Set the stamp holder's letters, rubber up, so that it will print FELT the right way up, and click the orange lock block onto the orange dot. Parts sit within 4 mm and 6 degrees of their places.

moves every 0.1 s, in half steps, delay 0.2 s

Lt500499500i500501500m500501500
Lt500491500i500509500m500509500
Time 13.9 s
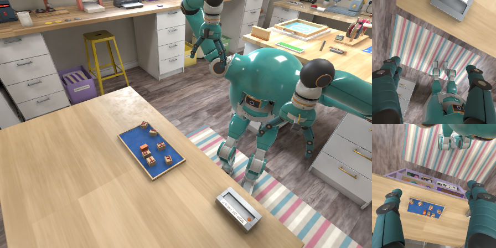C542 R525599458500600500586500450126t500425646i512574647m488574647e507562527 L579620358501600500413501550126t500575645i512426647m488426647e647592366

L498500498t500488500i500512500m500512500e500494502
L497500496t500489500i500511500m500511500e503492504
Lt500492500i500511500m500511500
Lt500494500i500511500m500511500
Lt500494500i500511500m500511500
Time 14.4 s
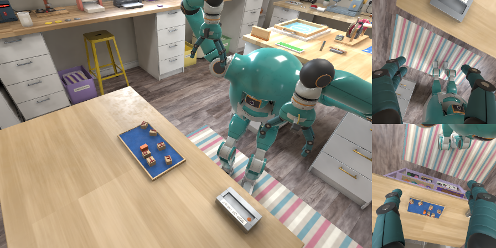C542 R525599458500600500586500450126t500425646i512574647m488574647e507562527 L579620358501600500413501550109t500564646i512438647m488438647e647591366

Lt500494500i500511500m500511500
Lt500493500i500511500m500511500
Lt500492500i500511500m500511500
Lt500492500i500511500m500511500 B501499497
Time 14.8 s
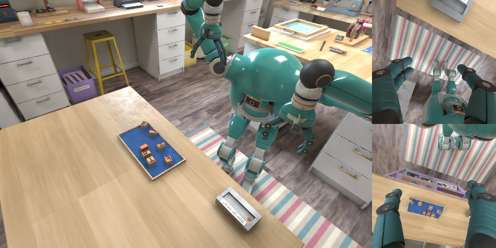C542 R525599458500600500586500450126t500425646i512574647m488574647e507562527 L579620358501600500413501550088t500556646i512451647m488451647e647591366

Lt500491500i500512500m500512500 B503494487
Lt500491500i500512500m500512500 B507488473
Lt500491500i500505500m500505500 B510481458
Lt500489500i500504500m500504500 B513475446
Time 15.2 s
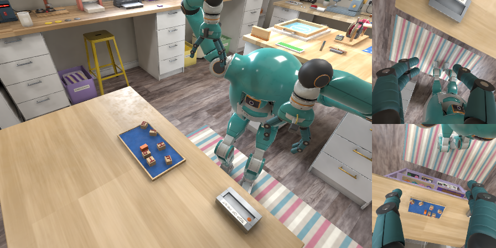C542 R524598459500600500586500448126t500425646i512574647m488574647e506562529 L576620358500600500414500551065t500546646i512464647m488464647e644591366

Lt500488500 B515471437
Lt500493498i500508498m500508498 B516468431
Lt500497499i500501499m500501499 B517467429
Lt500498500 B517468429
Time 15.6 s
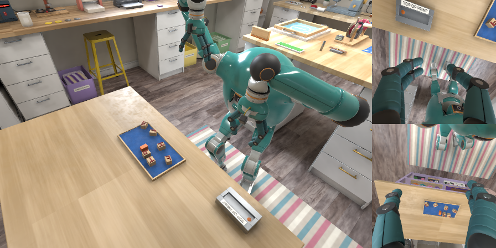C542 R508599474500600500577500436126t500425646i512574647m488574647e502562545 L544620366501600500423501564045t500533646i512471647m488471647e613591363

B515470433
Li500499501m500499501 B513474442
B511479453
B508485466
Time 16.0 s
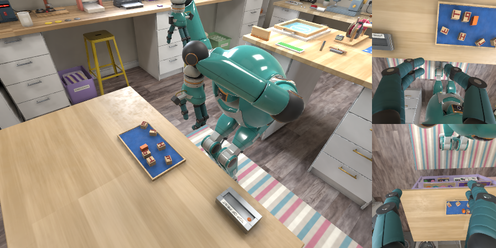C542 R490599498500600500561500421126t500425646i512574647m488574647e500563569 L503620385501600500438501579039t500529645i512473646m488473646e570591368

B505492481
hold
hold
hold
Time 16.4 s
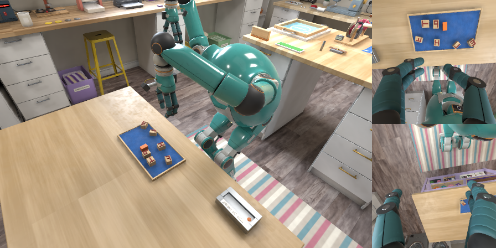C542 R483599512500600499552499415126t500425646i512574647m488574647e501563581 L483620398501600499447501585039t500529646i512472647m488472647e548591373

hold
hold
hold
hold
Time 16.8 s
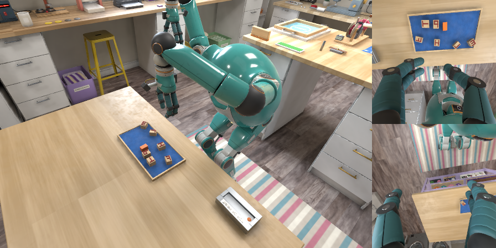C542 R484599511500600500552500415126t500425646i512574647m488574647e501562581 L484620398501600499447501585039t500528646i512473647m488473647e548591373

L502502498
L503508493e510494497
L507522481500496500500e521492491
L514534470500494500500e534496483
L518550457500494500500e543508476
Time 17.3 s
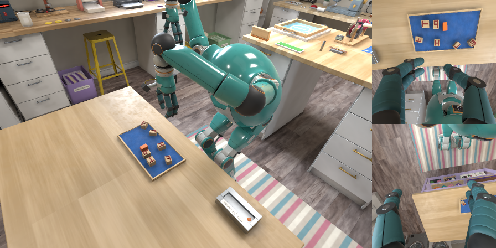C542 R484599512500600500552500415126t500425646i512574647m488574647e501562581 L484621397501600499447501585039t500528646i512473647m488473647e549591373

L521562447500492502500e544518471
L522570442502490500500
L521568447502490500500
L516568459500494500500
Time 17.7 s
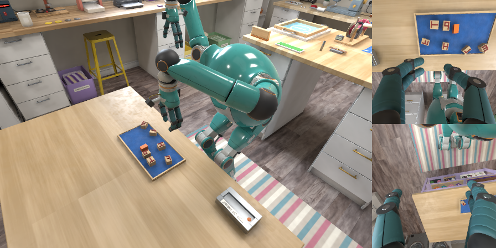C542 R484599512500600500552500415126t500425646i512574647m488574647e501562581 L488631388500600499443501582039t500528646i512473647m488473647e558592368

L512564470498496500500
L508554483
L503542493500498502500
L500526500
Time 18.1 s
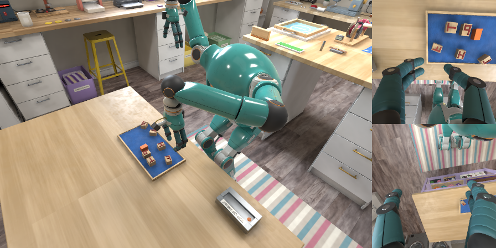C542 R484599512500600500552500415126t500425646i512574647m488574647e501562581 L492646379500600500439500579039t500528646i512473647m488473647e564599363

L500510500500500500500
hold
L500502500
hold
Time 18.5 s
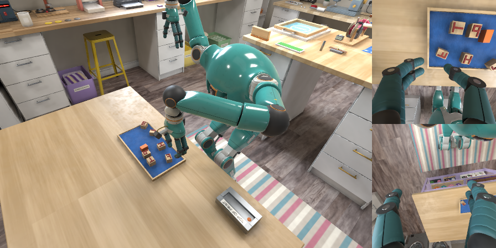C542 R484599512500600500552500415126t500425646i512574647m488574647e501562581 L492652378500600500438500578039t500528646i512473647m488473647e566601362

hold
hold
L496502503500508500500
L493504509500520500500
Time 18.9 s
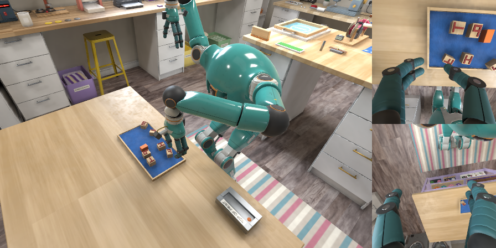C542 R484599512500600500552500415126t500425646i512574647m488574647e501562581 L492652378500600500438500578039t500528646i512473647m488473647e566602362

L485508520500544500500
L478514531500568500500e475502508
L475520536500578500500
L475524534500572500500
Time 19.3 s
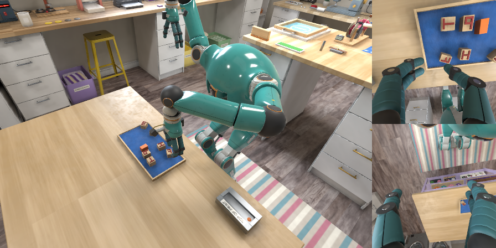C542 R484599512500600500552500415126t500425646i512574647m488574647e501562581 L491653380500600500452500588039t500528646i512473647m488473647e564602363

L483522521500548500500
L491518509500524500500
L499510504500508502500
L500504502
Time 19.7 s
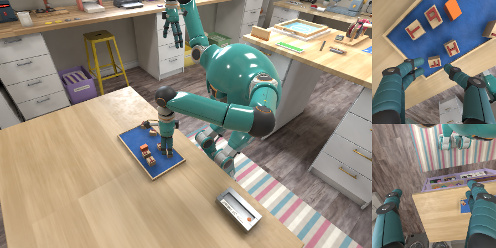C542 R484599512500600500552500415126t500425646i512574647m488574647e501562581 L486658387501600500500500600039t500528646i512473647m488473647e557604364

L500502500500500500500
hold
hold
hold
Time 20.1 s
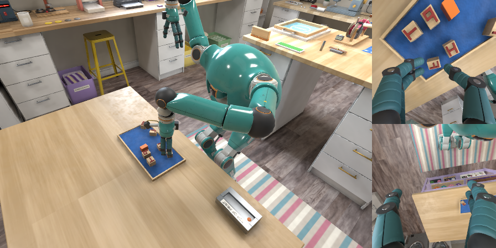C542 R484599512500600500552500415126t500425646i512574647m488574647e501562581 L485660387500600500504500600039t500528646i512473647m488473647e557605364

hold
L500506500
L500514500500502500500
L502522500
L502524500
L500520498
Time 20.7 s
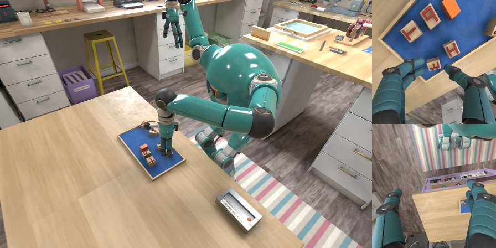C542 R484599512500600500552500415126t500425646i512574647m488574647e501562581 L485661387500600500504500600039t500528646i512473647m488473647e557606364

L498512500
hold
hold
hold
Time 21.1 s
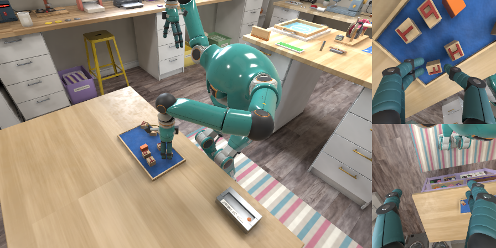C542 R484599512500600500552500415126t500425646i512574647m488574647e501562581 L485665387500600500505500600039t500528646i512473647m488473647e557608364

Lt500494500m500510500
hold
hold
hold
Lt500497500m500504499
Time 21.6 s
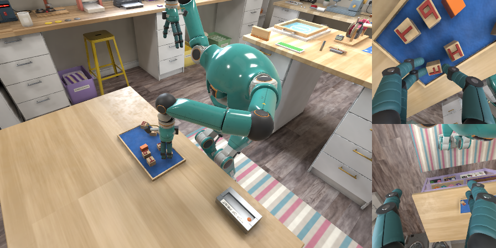C542 R484599512500600500552500415126t500425646i512574647m488574647e501562581 L485665387500600500505500600032t500524646i512473647m488479647e557608364

Lt500496499m500506498
Lt500495499m500507498
Lt500495498m500508497
Lt500494498m500509497
Lm500510496
